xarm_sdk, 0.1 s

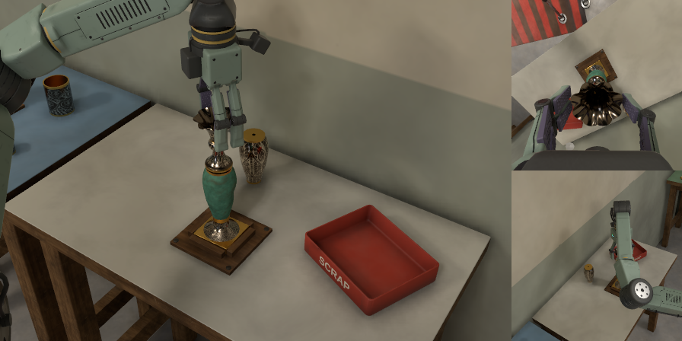R 685 -25 1046, 0 0 -100, 47 88 0, 83. Base. Camera 58 -570 1604, 63 47 -62, 60 -80 0
arm.set_servo_cartesian([685.2, -25.0, 1045.5, 179.9, -0.1, 151.7])
arm.set_gripper_position(585)
base.move(0.0, 0.0, 0.0)

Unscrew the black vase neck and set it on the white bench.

arm.set_servo_cartesian([685.3, -25.1, 1046.3, 180.0, -0.1, 125.3])
